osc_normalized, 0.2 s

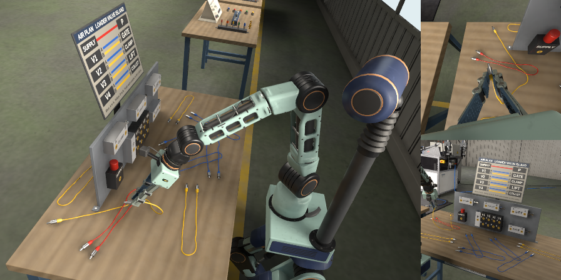R 547 200 177, 52 13 -85, 31 -95 5, 11. Base. Camera 290 886 955, 6 -81 -59, -98 -15 11

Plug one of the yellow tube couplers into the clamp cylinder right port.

[-0.052, -0.270, 0.182, 0.015, 0.010, -0.087, 1.00, 0.000, 0.000, 0.000]
